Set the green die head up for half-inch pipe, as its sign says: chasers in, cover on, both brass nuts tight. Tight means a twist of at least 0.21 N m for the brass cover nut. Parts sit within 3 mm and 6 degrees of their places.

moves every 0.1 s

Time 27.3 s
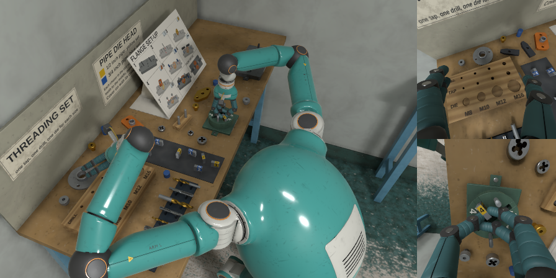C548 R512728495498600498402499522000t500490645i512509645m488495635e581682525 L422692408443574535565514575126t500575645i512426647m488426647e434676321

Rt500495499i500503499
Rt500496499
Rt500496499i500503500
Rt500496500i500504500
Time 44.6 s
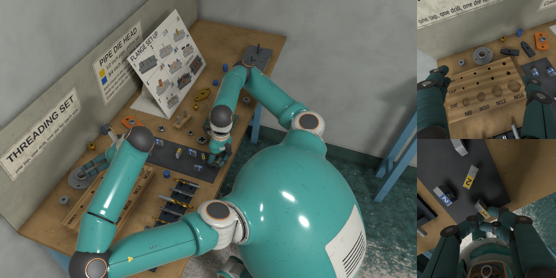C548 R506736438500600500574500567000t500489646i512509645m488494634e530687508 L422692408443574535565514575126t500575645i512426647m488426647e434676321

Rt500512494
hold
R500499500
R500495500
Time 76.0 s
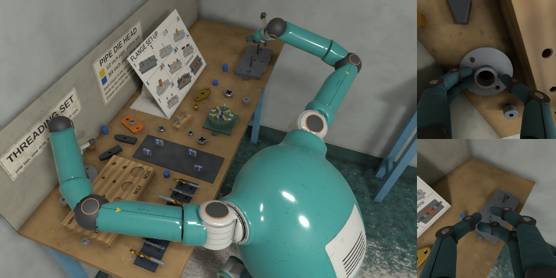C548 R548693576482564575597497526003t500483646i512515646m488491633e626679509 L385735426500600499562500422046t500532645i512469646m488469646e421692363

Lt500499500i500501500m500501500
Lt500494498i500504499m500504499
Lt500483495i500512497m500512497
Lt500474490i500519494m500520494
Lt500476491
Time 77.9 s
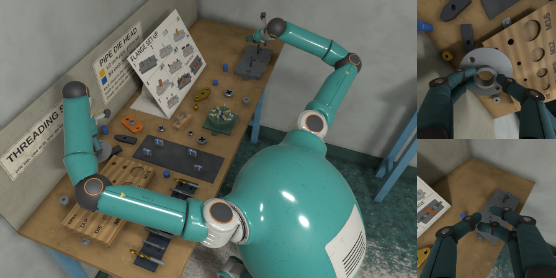C548 R548693576482564575597497526003t500483646i512515646m488491633e626679509 L405708435499600500560500420034t500525645i512475646m488474646e425675367

L553494525500503499500e504493511
L555497526500502499500
L556499526500503499500
L556498526500503499500
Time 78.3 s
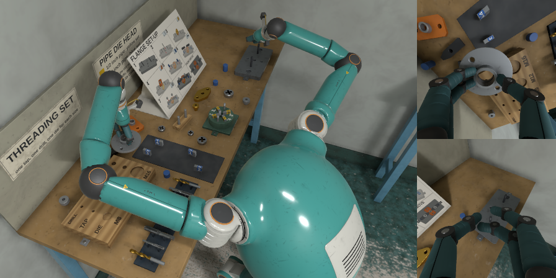C548 R548693576482564575597497526003t500483646i512515646m488491633e626679509 L429708446499600499556500417034t500525645i512475646m488474646e427673374

L555498526500503500500e509493526
L555498526501503500500e511492528
L555498526500503499500e513494531
L556498526500503499500e516494534
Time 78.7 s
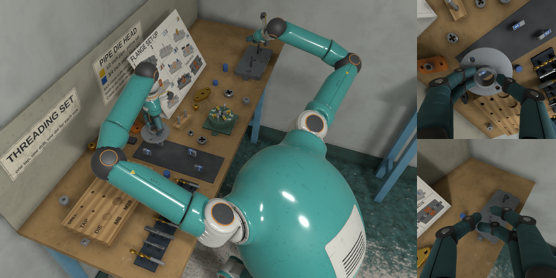C548 R548693576482564575597497526003t500483646i512515646m488491633e626679509 L453708457500600499552500415034t500525645i512475646m488474646e432671387

L555498526500503500500e519493535
L555498525500503500500e522494536
L555498526e526493536
L555499526501502500500e529494536
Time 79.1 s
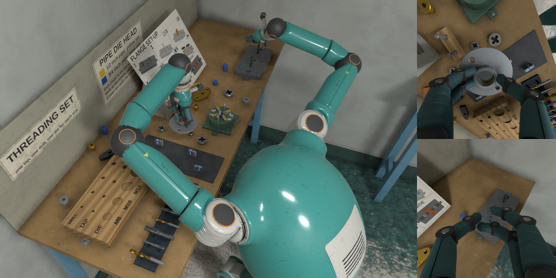C548 R548693576482564575597497526003t500483646i512515646m488491633e626679509 L477708468499600499549500413034t500525645i512475646m488474646e442668403

L555498526501503500500e532494534
L555498525500504500500e536496534
L553501524500503500500e537498531
L548504523501502500500e536499527
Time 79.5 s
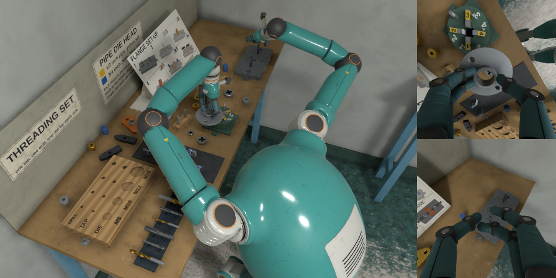C548 R548693576482564575597497526003t500483646i512515646m488491633e626679509 L501708479499600499545500411034t500525645i512475646m488474646e457666418

L536510517501502500500e526503519
L523513511e516505512
L510511505e506505506
L503506501e500503501
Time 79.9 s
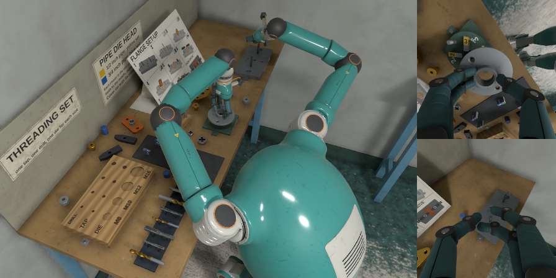C548 R548693576482564575597497526003t500483646i512515646m488491633e626679509 L510714483499600500544500410034t500525645i512475646m488474646e466668424

Le498501499
L499499500
hold
hold
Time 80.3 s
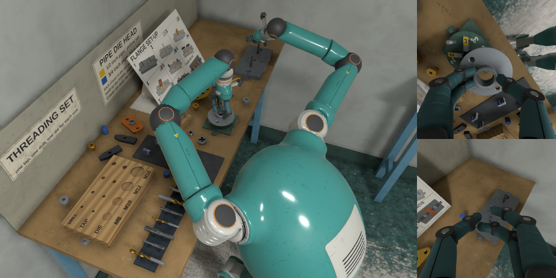C548 R548693576482564575597497526003t500483646i512515646m488491633e626679509 L510714483499600500544500410034t500525645i512475646m488474646e466668425

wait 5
L501498499
hold
hold
hold
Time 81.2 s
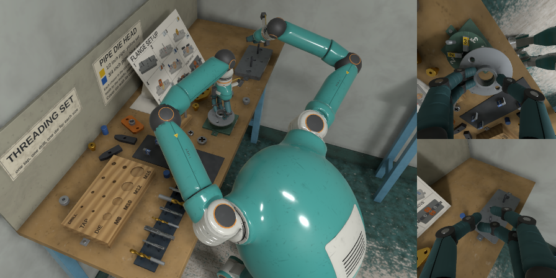C548 R548693576482564575597497526003t500483646i512515646m488491633e626679509 L510714483499600500544500410034t500525645i512475646m488474646e465668425

L500499503
L501499507
L501499513
L501499517
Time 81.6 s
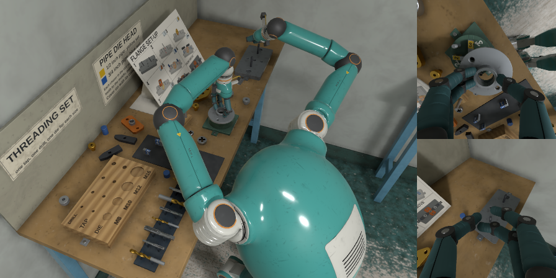C548 R548693576482564575597497526003t500483646i512515646m488491633e626679509 L510714487499600500544500410034t500525645i512475646m488474646e468669426

L501499519501499501500
L501499519
L501499517
L500499513
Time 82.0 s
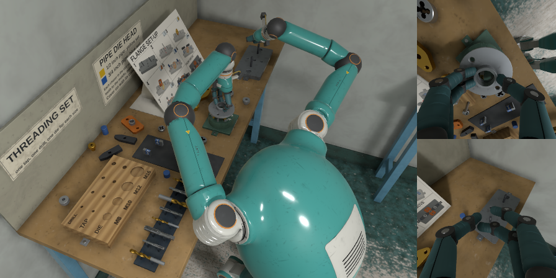C548 R548693576482564575597497526003t500483646i512515646m488491633e626679509 L511715495499600500545500410034t500525645i512475646m488474646e475670430

L500501508
L500503503
L500505500501500500500
L500506499
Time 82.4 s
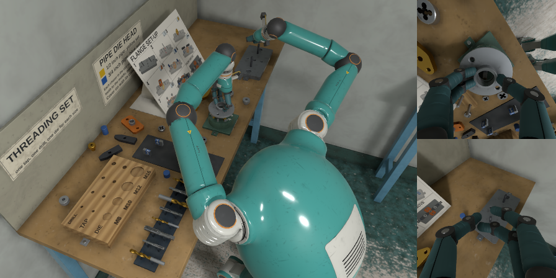C548 R548693576482564575597497526003t500483646i512515646m488491633e626679509 L511717496499600501544501410034t500525645i512475646m488474646e477672431

L500506500
L500506500
L500507499i500520493m500521493
L500507499
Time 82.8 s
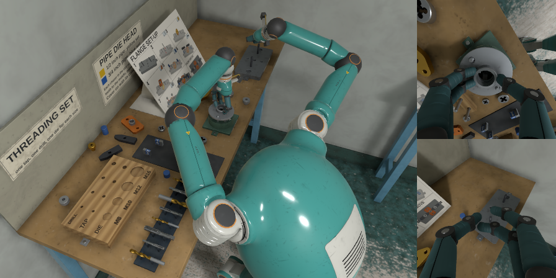C548 R548693576482564575597497526003t500483646i512515646m488491633e626679509 L511720496499600501545501410034t500525645i512475646m488474646e476673431

L500505499e499500500
L500503500e500500500
Le500499499
L500499499
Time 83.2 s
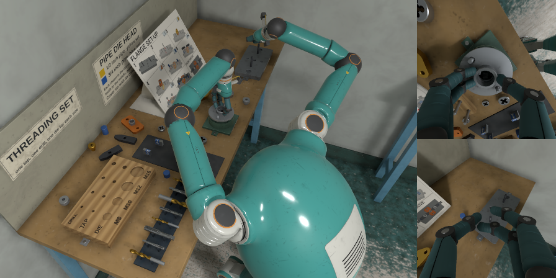C548 R549693576482564575597497526003t500483646i512515646m488491633e626679509 L511722496499600501545501410034t500525645i512475646m488474646e475674431

hold
hold
hold
hold
hold
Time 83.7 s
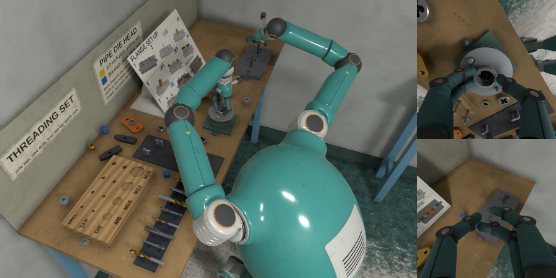C548 R548693576482564575597497526003t500483646i512515646m488491633e626679509 L511722496499600501545501411034t500525645i512475646m488474646e475674431

hold
Ri500501500m500505504 Lt500478492m500520493
Rt500492500i500509501m500527513 L500501499t500489497i500510497m500510497
Rt500486500i500515500m500535513 Lt500501500i500500501m500500501
